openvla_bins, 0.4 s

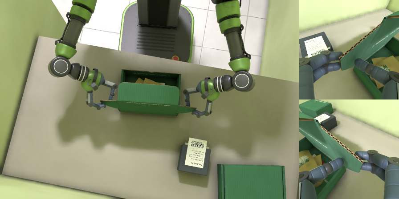R -163 18 1221, 46 78 42, -82 56 -13, 23, tips 0 -19 130, 12 18 131, -12 24 131. L 158 42 1217, -57 69 44, -71 -69 15, 22, tips 0 18 129, 12 -18 131, -12 -22 131. Base. Camera 1383, 0 -18 -98

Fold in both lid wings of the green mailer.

129 126 128 128 128 128 25 128 133 128 128 124 128 128 128 128 128 126 129 128 128 128 23 128 123 128 128 132 128 128 128 129 128 128 128
